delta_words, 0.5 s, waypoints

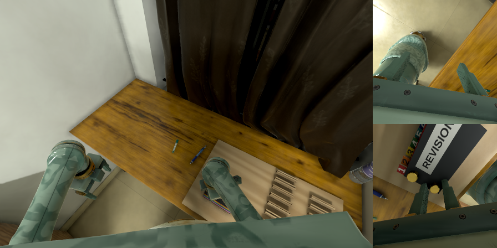R 94 712 190, 0 100 0, 22 0 -98, 27. L -313 608 190, -1 100 0, 23 1 97, 91. Base. Camera 1540, 0 80 60, 100 0 0

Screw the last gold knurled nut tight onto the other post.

R left 1 up 1 away 1 ccw 47 L right 0 B500500500
